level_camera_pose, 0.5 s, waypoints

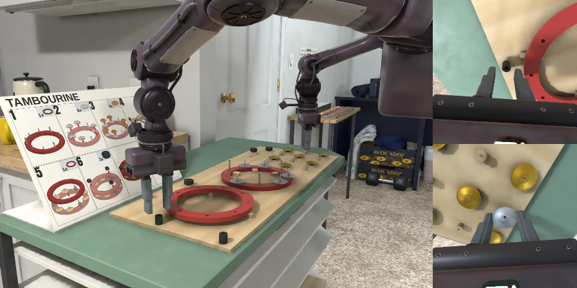R 323 290 1291, 0 100 0, 3 0 100, 39. L -119 282 698, 0 100 0, 83 0 55, 30. Base. Camera 334, 0 22 98, 100 0 0
R581572573500600500503500600039 L470570424500600500583500555030 B500500500

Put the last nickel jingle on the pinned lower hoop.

R569562560500600500503500600029
